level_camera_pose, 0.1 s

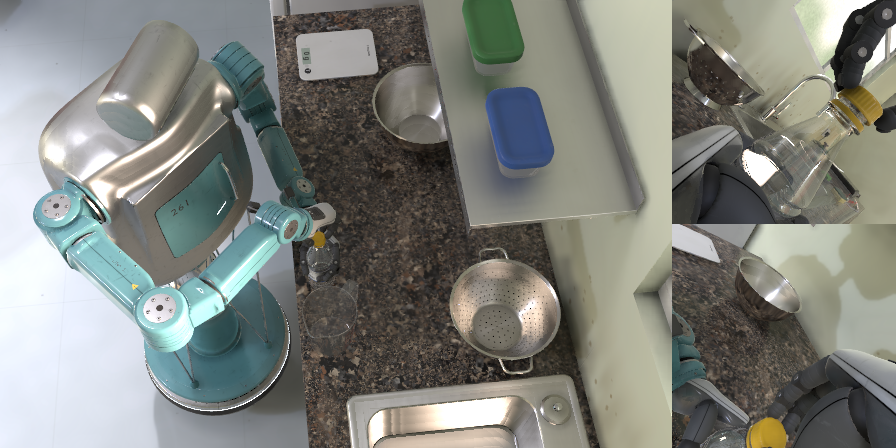R -51 1525 857, 1 100 0, 77 0 64, 24, tips 16 26 124, 24 65 125, 5 64 125. L -66 1635 824, -30 -1 -95, -95 -4 30, 24, tips 16 -32 122, 21 -79 125, 5 -63 123. Camera 2658, -1 86 50, 100 1 0
R487881464501600500577500564024t500500500i500500500m500500500 L483909456470499405405496530024t500500500i500500500m500500500

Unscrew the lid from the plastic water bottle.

R487881464500600500577500564023t500499500 L484910456470499404405496530009t496486496i500505500m500503499
